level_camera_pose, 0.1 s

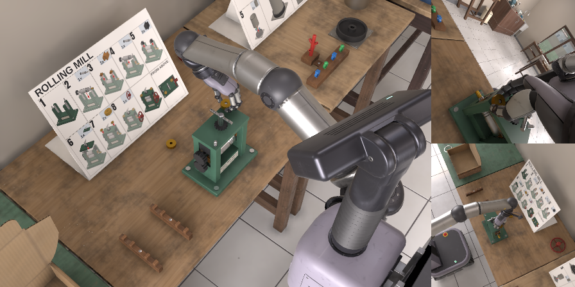R 29 1048 903, 0 100 0, 91 0 -41, 22, tips 14 23 104, 18 57 106, 4 58 105, -10 52 102. Base. Camera 1241, 0 81 59, 100 0 0
R507762476500600500591500459022t500500500i500500500m500500500r500500500 B500500500

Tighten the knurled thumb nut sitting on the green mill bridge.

R507762475500600500591500459007t500510497i500494499m500496498
